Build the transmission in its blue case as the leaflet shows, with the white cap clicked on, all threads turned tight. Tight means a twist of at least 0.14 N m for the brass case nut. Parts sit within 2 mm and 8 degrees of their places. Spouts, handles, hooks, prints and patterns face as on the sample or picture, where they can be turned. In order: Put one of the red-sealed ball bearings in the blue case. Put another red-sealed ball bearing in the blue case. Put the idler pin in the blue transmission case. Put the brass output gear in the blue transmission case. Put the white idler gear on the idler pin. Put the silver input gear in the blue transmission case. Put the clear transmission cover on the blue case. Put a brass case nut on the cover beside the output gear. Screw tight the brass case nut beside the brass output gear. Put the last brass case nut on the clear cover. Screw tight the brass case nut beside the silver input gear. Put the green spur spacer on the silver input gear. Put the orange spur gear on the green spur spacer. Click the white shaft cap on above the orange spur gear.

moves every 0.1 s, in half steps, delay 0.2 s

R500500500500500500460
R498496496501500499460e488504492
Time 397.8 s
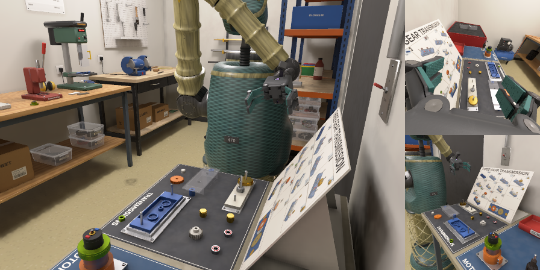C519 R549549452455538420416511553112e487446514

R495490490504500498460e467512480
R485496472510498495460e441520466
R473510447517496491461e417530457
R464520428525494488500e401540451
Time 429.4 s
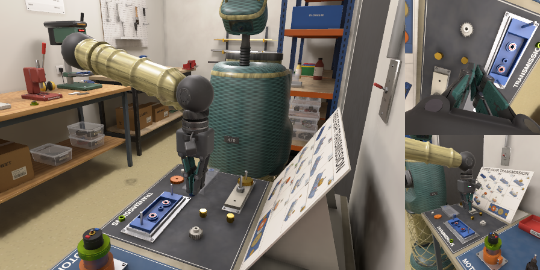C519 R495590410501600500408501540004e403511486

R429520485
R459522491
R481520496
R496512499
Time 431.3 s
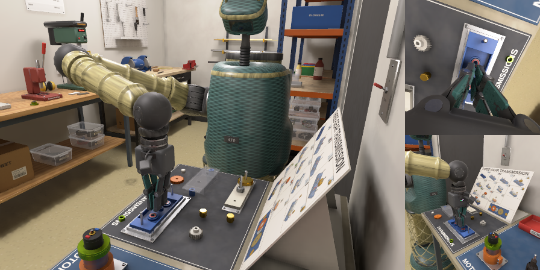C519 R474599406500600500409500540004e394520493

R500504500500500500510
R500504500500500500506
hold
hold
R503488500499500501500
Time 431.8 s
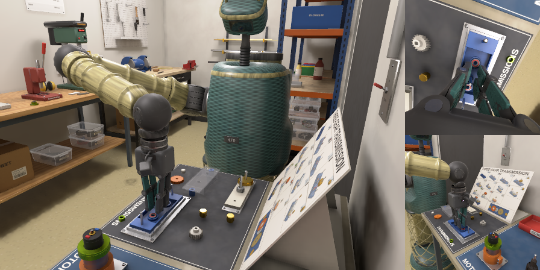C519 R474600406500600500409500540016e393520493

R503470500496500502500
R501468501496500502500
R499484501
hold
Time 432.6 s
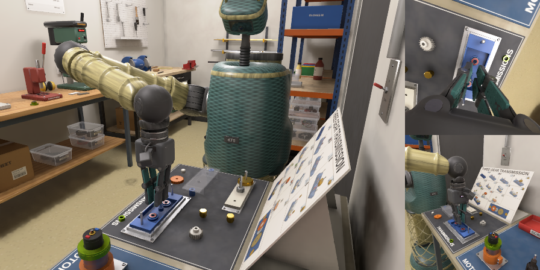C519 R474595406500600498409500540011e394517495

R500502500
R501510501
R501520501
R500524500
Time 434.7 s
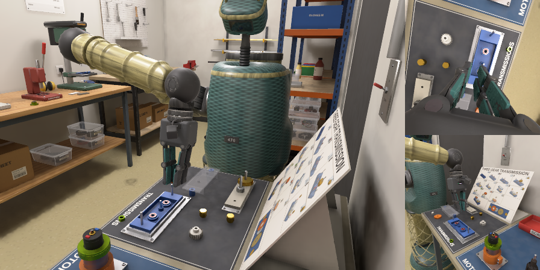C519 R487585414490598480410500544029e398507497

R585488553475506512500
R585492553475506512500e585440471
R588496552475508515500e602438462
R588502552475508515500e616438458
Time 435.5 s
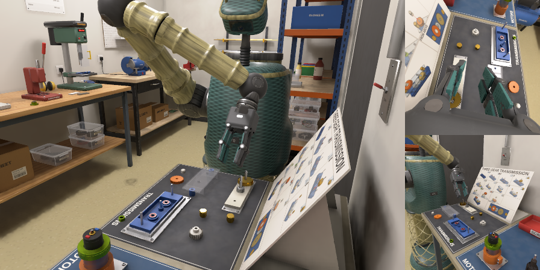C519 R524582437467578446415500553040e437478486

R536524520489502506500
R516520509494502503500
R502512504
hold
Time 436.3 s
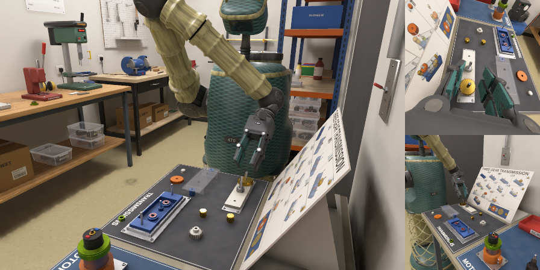C519 R535588444459568439417500556040e465472478

hold
R499510499
R499522499500500500476
R499528499
R499528499
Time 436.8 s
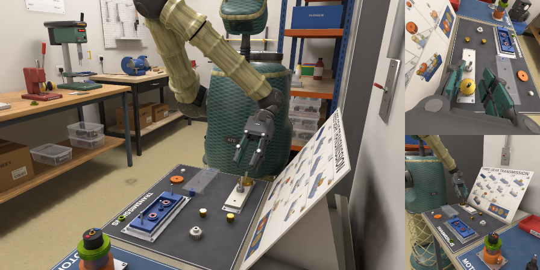C519 R535589444459568439417500556040e465473477

R499522501
R500514500
R500508500
hold
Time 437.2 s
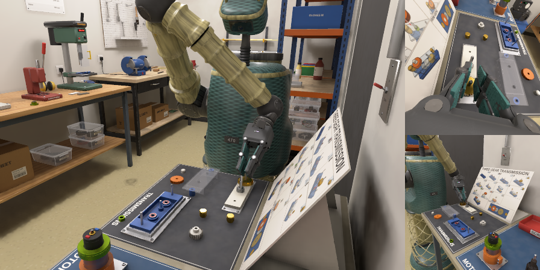C519 R535595444459568439417500556016e468475474

R500500500
R500500500500500500484
hold
hold
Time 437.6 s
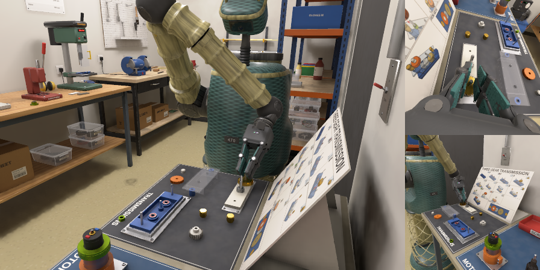C519 R535595444459568439417500556016e468476473

hold
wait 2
R500478500
R500458500
R496444499
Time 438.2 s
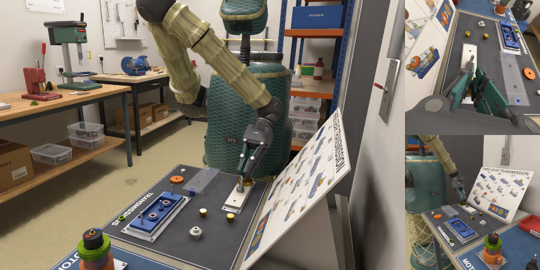C519 R535595444459568439417500556007e468476473

R488442492e459482535
R462450473
R435460455
R419472446
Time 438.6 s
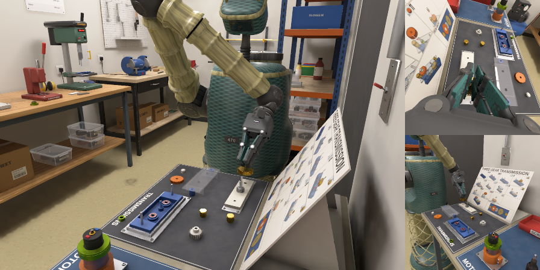C519 R534585443459568439417500556007e461472480

R413482443
R415488442499500501500
R413492440
R413498440
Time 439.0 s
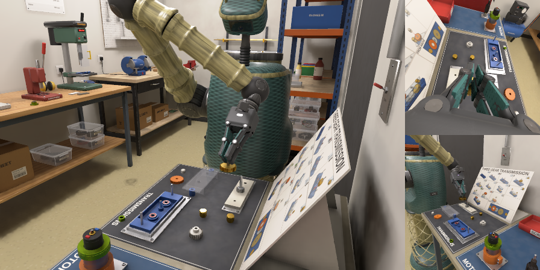C519 R517578432460569439417500556007e442473488

R413502440
R413506440e431536523
R413508440e434538520
R415516442
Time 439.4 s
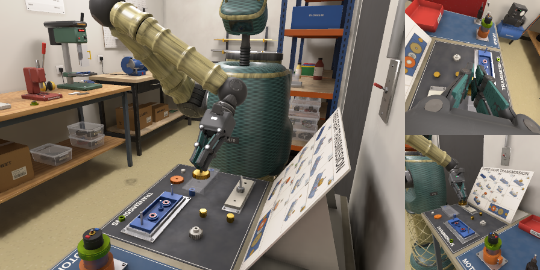C519 R498578418459568439417500556007e425479495

R418524445
R431532451
R445538462
R468536478
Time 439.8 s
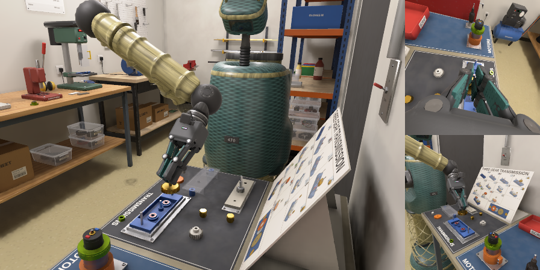C519 R479582405459568439417500556007e412487499

R490528490
R501516499
hold
hold
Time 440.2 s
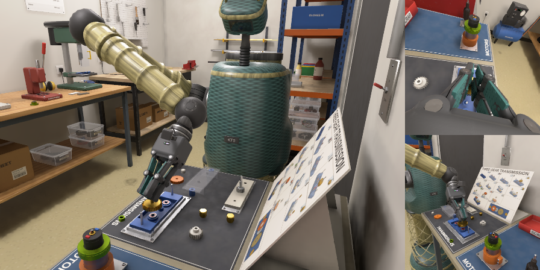C519 R471589400459568439417500556007e408493497

hold
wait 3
R500502500
R500506500
R500512500
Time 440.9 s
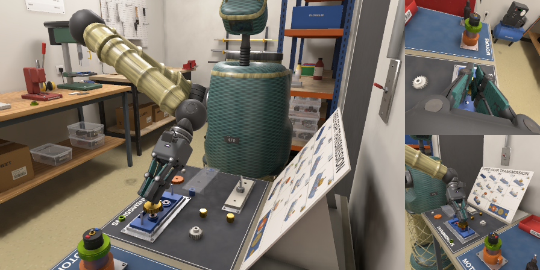C519 R471590400459568439417500556007e408493497

R500514500
R501514499
R501512499
hold
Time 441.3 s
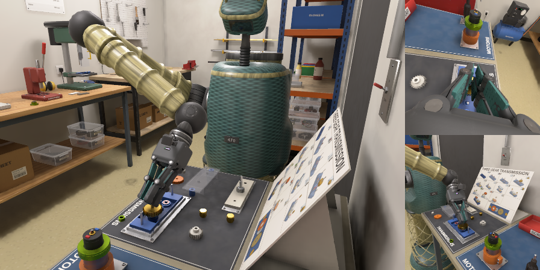C519 R471592400459568439417500556007e408494496

R501502501
hold
hold
R500500500500500500510
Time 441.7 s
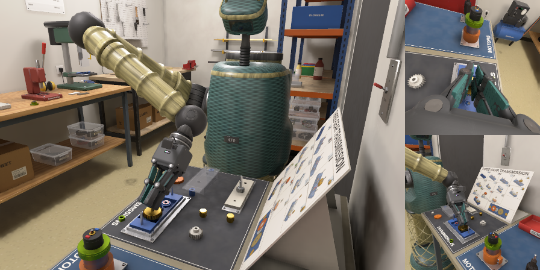C519 R471594400459568439417500556007e408495495

R500498500500500500509
hold
hold
R500498500
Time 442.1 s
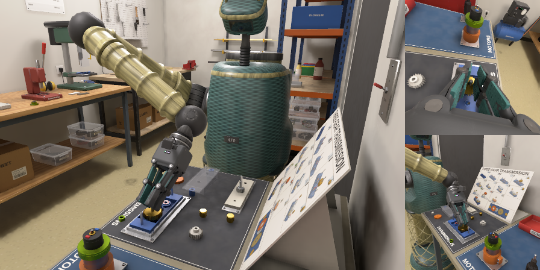C519 R471594400459568439417500556017e408495495

R501480501
R503462500
R507454498500496500500
R514456494499490501528
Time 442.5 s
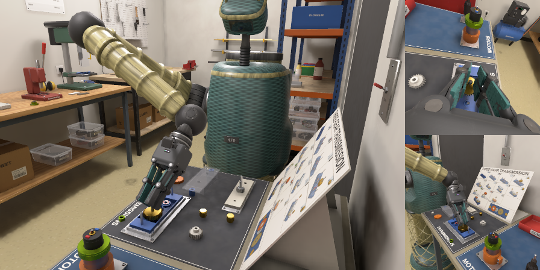C519 R471592400459568439417500556016e408494496

R539468479499480501500
R568482465499468501500
R586498458499458501500
R592510458496456502500
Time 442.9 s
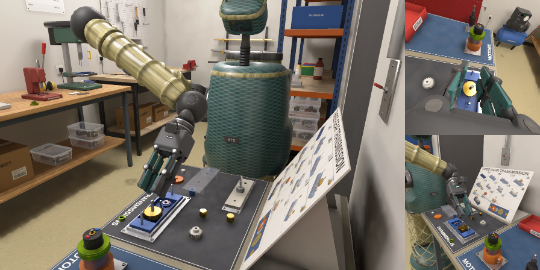C519 R475584398464567435413500549039e409491499

R579526462496458502500
R564536470497464500500
R538536483499474499500
R514530494499484499500
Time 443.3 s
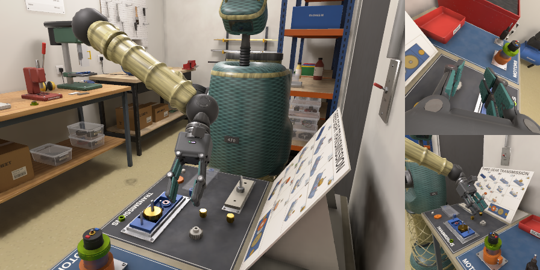C519 R494586389485566426402499520044e413493491

R503518500
hold
hold
hold
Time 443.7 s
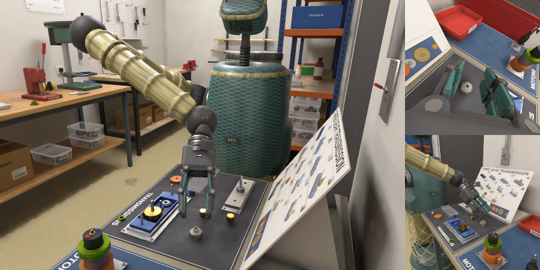C519 R498592387495565425400500507044e411499488

hold
hold
hold
R500510500
R500520500500500500478
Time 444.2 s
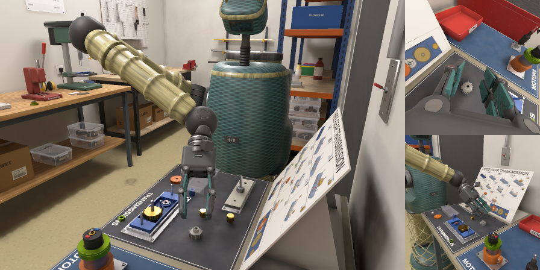C519 R499592387495565425400500507044e411499488

R500528500
R500526500
R500520500
R500514500
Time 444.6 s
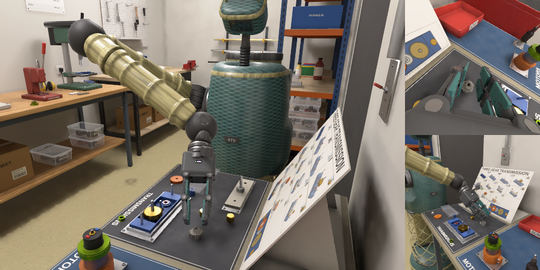C519 R498597387495565425400500507022e411501486

R500508500
hold
R501500501
R501500501500500500486
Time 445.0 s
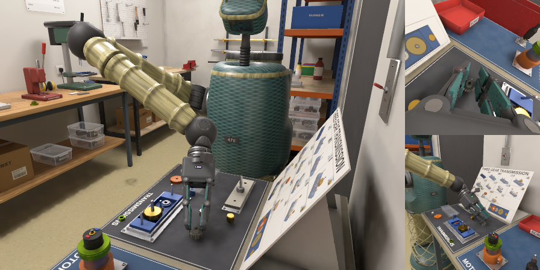C519 R498599387495565425400500507022e411503485

hold
hold
hold
hold
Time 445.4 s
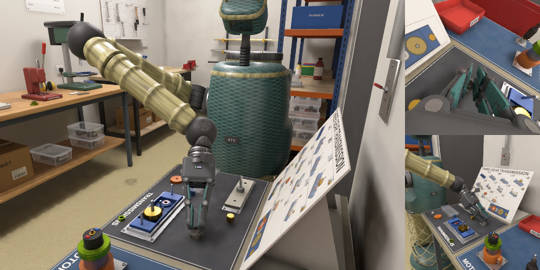C519 R498599387495565425400500507012e411503485

R500500500500500500495
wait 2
R497480503500502500500
R492458509500506500500
R474442528500510500500
R452442548500514500500
R435454563500516500500
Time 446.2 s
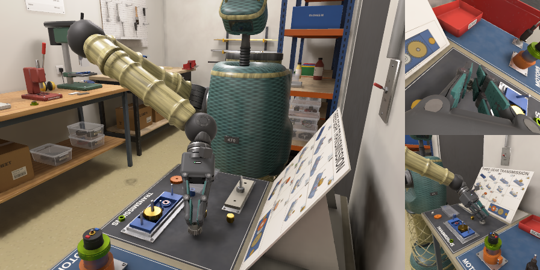C519 R497595387494565425400501509012e410501487

R427470569501518501500
R433488563501516501500
R442502556500514500500
R461514535500510500500
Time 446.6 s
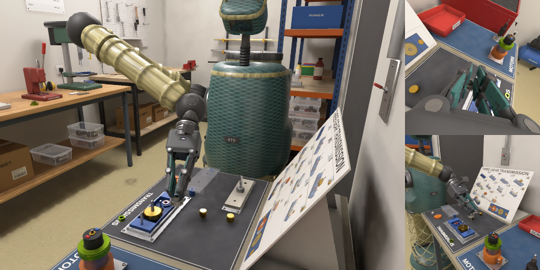C519 R484585400485565426402500520012e403495503

R482520516
R496516504501502501500
hold
hold
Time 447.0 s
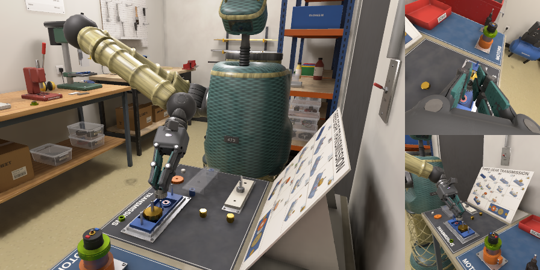C519 R475587408480565427404501527012e397496510

hold
hold
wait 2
R500504500
R500510500
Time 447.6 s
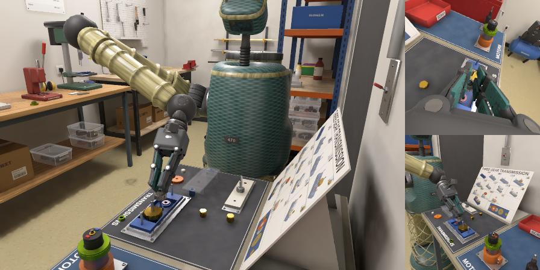C519 R475588408480565427404500527012e397496510

R501514501
R501516501
R500522500
R500528500
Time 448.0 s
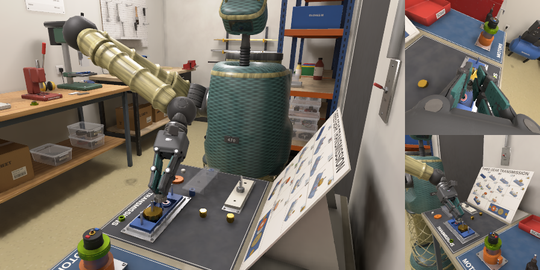C519 R475590409480565427404500527012e397497509

R500522500
R500510500
hold
hold
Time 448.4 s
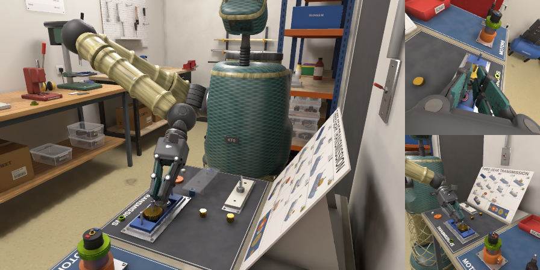C519 R475595409480565427404500527012e396500507

R501502499500500500510
R501502499500500500509
hold
hold
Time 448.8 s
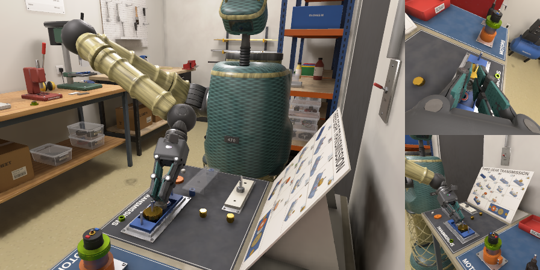C519 R475595409480565427404500527019e396500506

R501496501
R503482503500502500500
R510466504500504500500
R534456513500508500500
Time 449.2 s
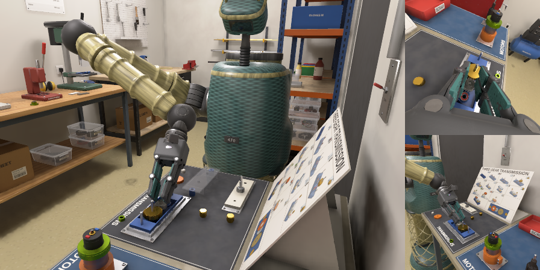C519 R475594409480565427404500527022e396500506

R560454524501512501500
R579462530503512500500
R587470536501512499518
R589480537501514499500
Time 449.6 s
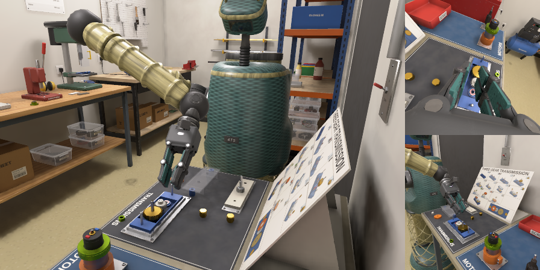C519 R484585412475566429406500534022e403492505

R590486535503514500500
R592490534503514500500
R590494535501514499500
R590502535501514499500
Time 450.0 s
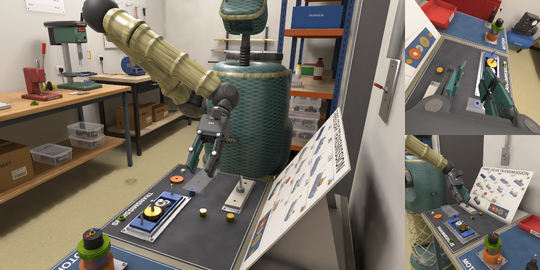C519 R504581420468567433410500543040e421482495

R587506536501514499500
R577512532503510500500
R562518525501508499500
R536522514501506499500
